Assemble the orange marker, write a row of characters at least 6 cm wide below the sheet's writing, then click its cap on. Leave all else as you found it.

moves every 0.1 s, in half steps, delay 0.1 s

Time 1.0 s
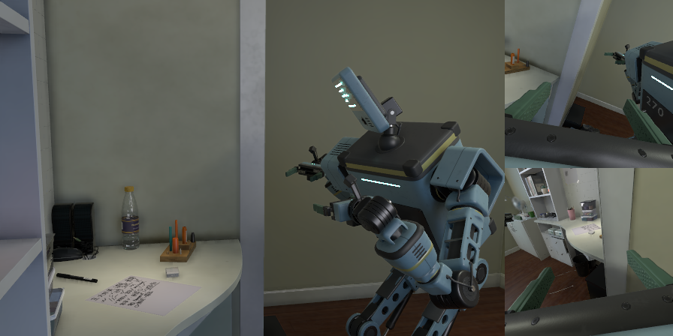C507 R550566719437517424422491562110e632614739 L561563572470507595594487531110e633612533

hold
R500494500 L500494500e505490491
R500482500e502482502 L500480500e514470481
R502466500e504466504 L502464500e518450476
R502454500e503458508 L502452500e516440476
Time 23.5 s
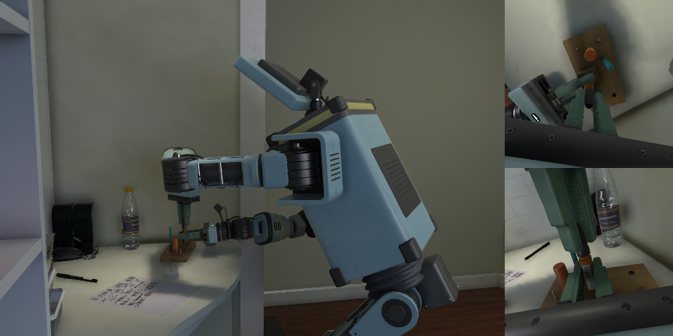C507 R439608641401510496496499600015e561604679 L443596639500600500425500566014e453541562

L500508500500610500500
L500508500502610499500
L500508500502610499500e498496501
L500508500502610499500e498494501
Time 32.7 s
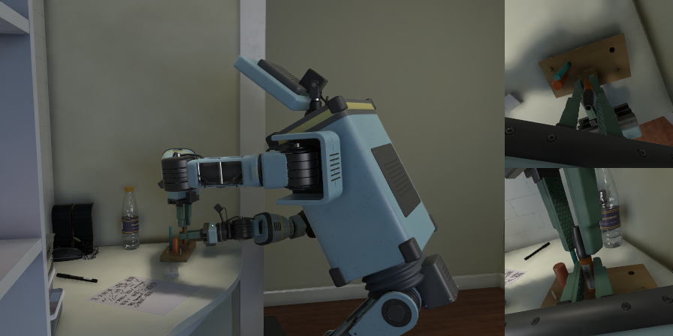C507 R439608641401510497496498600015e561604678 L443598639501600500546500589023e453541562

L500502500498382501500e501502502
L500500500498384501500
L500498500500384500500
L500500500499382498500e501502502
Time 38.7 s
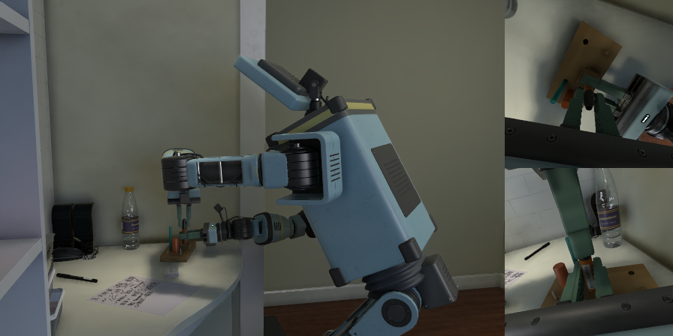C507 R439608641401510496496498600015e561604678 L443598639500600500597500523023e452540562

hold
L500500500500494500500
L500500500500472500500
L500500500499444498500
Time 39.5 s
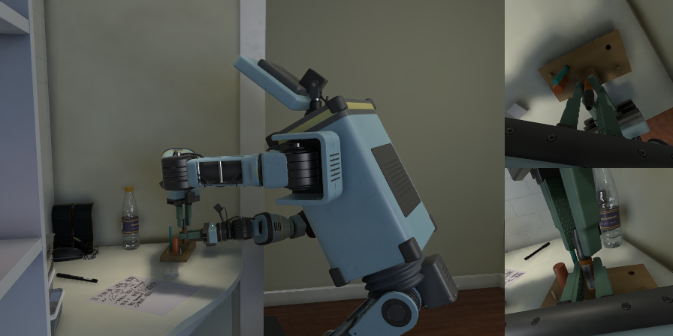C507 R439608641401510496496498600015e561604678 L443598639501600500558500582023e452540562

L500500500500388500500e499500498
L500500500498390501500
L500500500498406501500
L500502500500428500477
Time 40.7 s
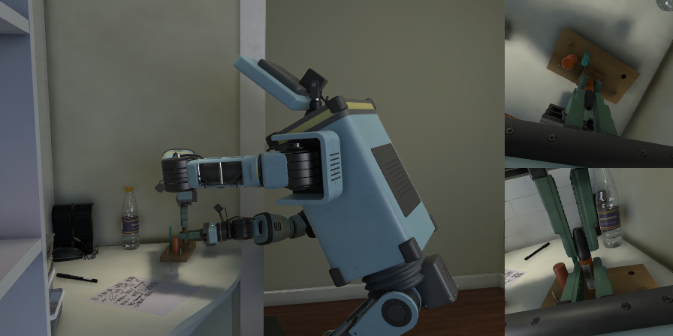C507 R439608641401510497496499600015e561604678 L443598639500600500484500599014e453541562

L500500500502610499500e499494503
L500500500502610499500
L500500500502612499500
L501500502500608500500
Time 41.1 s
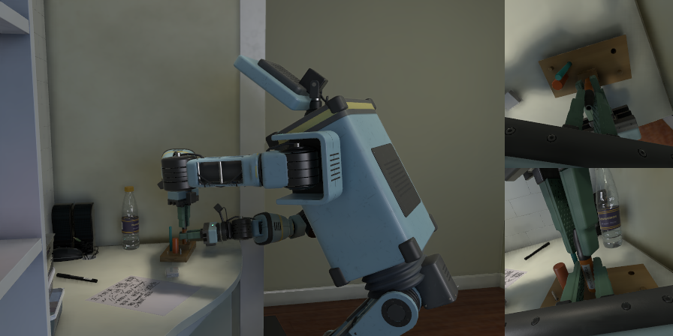C507 R439608641401510497496498600015e561604678 L443598639500600500562500579014e453541562

L501500502500592500500e501494502
L500500500502572499500
L500498500502542499500
hold
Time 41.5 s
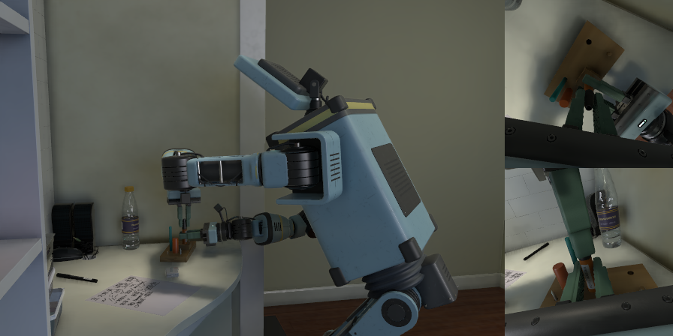C507 R439608641401510497497498600015e561604678 L443598639500600500596500528014e453540562

hold
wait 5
L503498501500502500510
L503498501500502500509
hold
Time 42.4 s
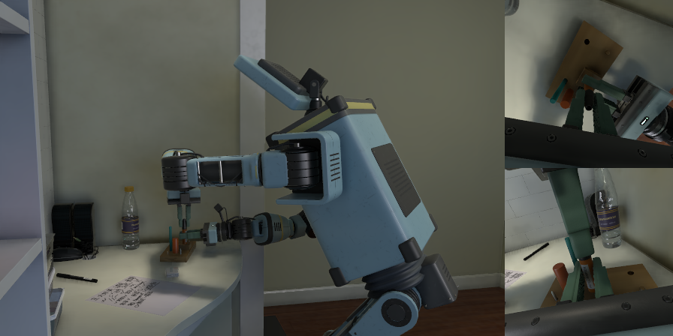C507 R439608641400509497497498600014e561604678 L443598639500600500596500526015e453540562

hold
L497492499
L497476499500498500500
L499456492500492500500
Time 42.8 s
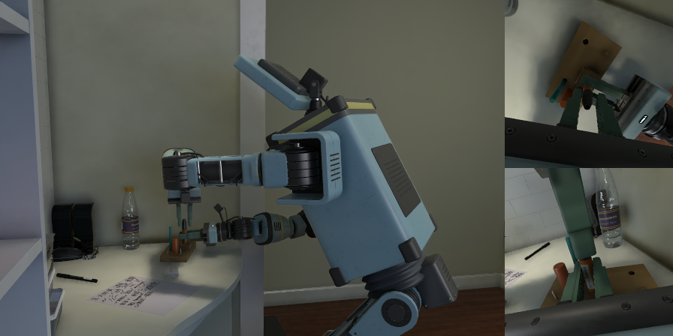C507 R439608641401510496496498600014e561604678 L443597639500600500597500525023e452540562

L499440477500482500500
L497458454500472500493
L496500432500464500500e484496434
L495544430499464498500e487516432
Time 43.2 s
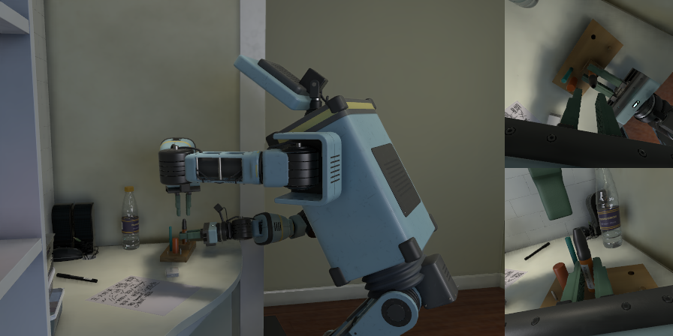C507 R439608641401510496496498600014e561604678 L443587634500600500593500538016e451535556

L496574451499474498500e494534453
L500582475500484500500
L501576491498492501500
L499556498498496501500
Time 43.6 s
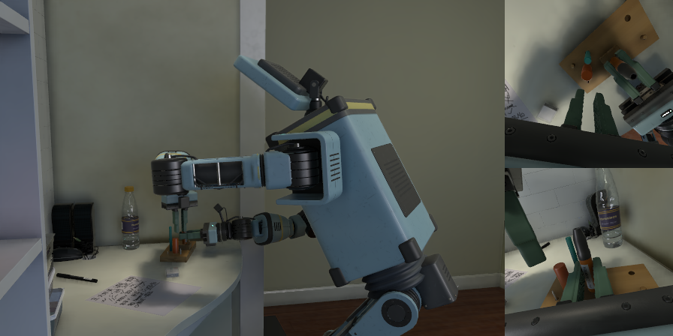C507 R439608641401510496496498600014e561604678 L442601623500600500583499556016e449541545

L500538500
L500520500
hold
hold
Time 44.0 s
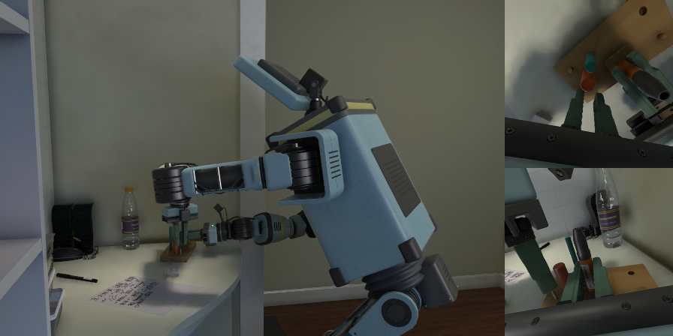C507 R439608641401510497496498600014e561604678 L442610622500600500582500558016e450546546

hold
L500514500502500499500
L500526500
L499528498
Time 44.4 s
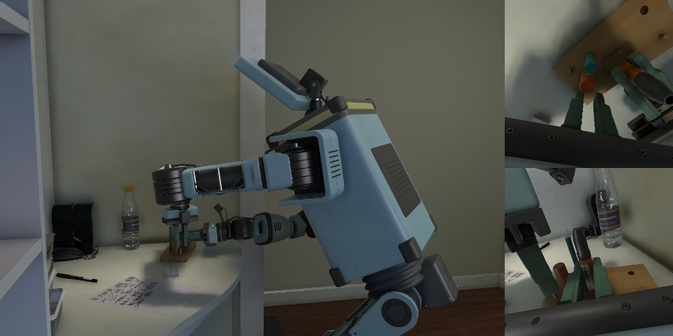C507 R439608641401510496496498600014e561604678 L442612622500600500582499558016e450547546

L500520500
L500512500
hold
hold
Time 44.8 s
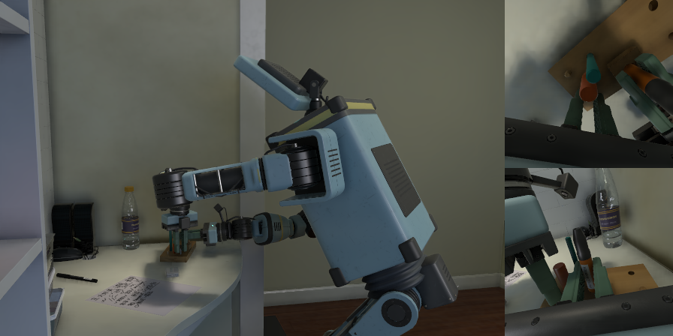C507 R439608641401510496496498600014e561604678 L442616622500600500582499558016e450549546

L500500500500500500484
hold
hold
hold
hold
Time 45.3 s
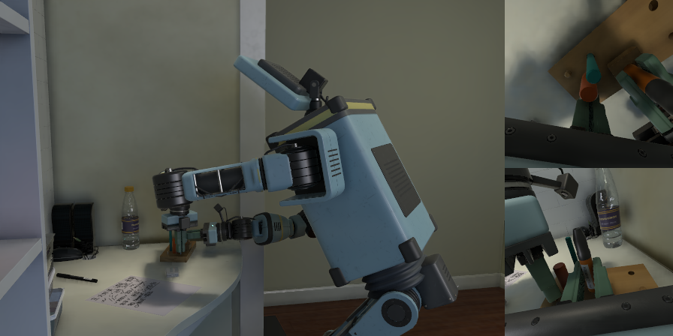C507 R439608641401510496496498600014e561604678 L442616622500600501582499558002e450549546

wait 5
L500484500
L500466500
L500446500e495468498
L500434500e494462496
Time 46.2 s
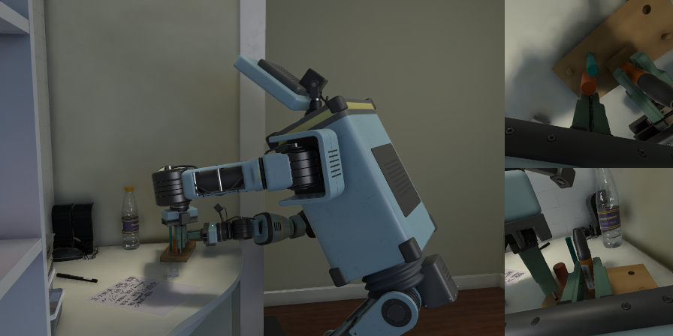C507 R439608641401510496496498600014e561604678 L442611622500600501582499558002e450548545

L498416501e494454496
L499408503
L500406517
L503418533
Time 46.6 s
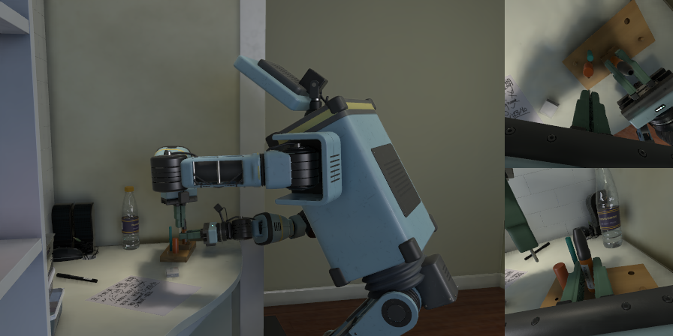C507 R439608641401510496496498600014e561604678 L442592623500600501582499558002e449538545

L504448554
L503480564
L504500556
L503506539
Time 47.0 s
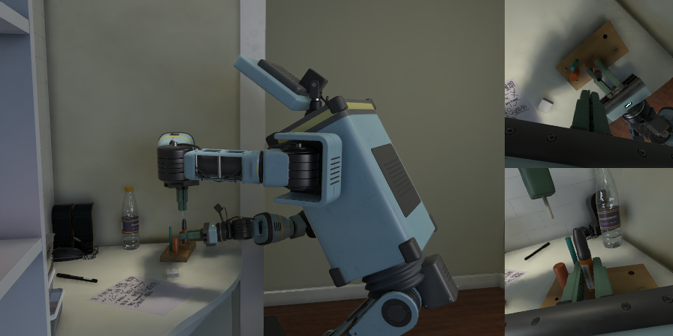C507 R439608641401510497496498600014e561604678 L443582634501600500582499557002e451533556

L501514521
L499516509
L498512501
L500504500
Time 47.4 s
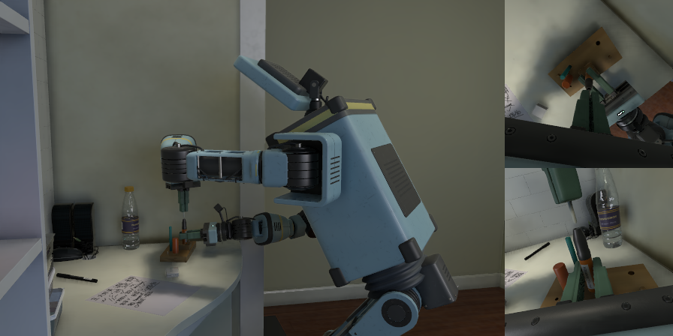C507 R439608641401510497496498600014e561604678 L443585639501600500582499558002e452534562

hold
hold
L500504500
L502510499
L502514499
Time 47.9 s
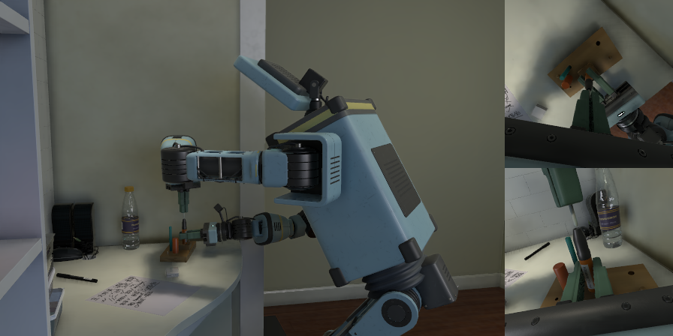C507 R439608641401510496496498600014e561604678 L443586639500600500582499558002e452534562

L500518500e500502494
L500520500
L500520500
L500520500
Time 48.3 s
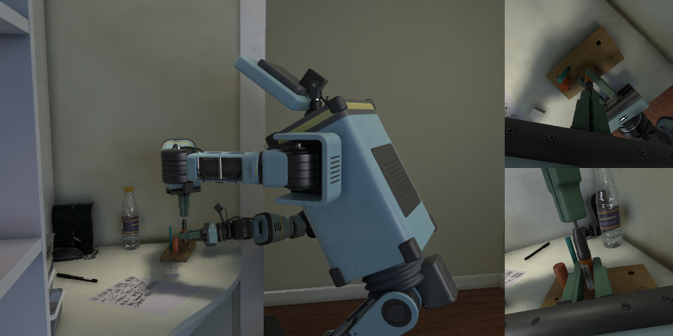C507 R439608641401510497496498600014e561604678 L443589638500600500582499558002e452535561

L500520500
L500520500500500500500
hold
L499512498
L499504498
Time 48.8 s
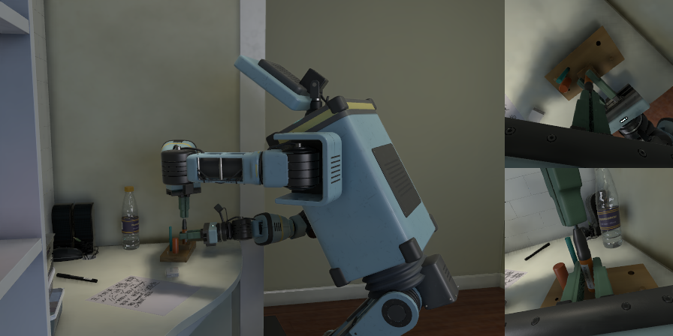C507 R439608641400509497496499600014e561604678 L443590639500600501582500558002e452536561

L499498498
L500494500
hold
hold
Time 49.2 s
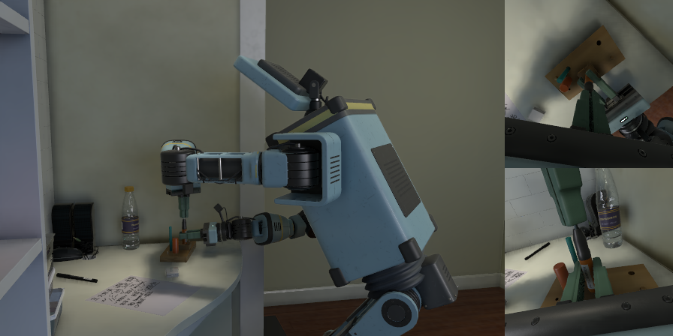C507 R439608641401509496496498600014e561604678 L443590638500600501582499558002e452536561

L500496500
hold
L500496500500500500518
hold
L500500500
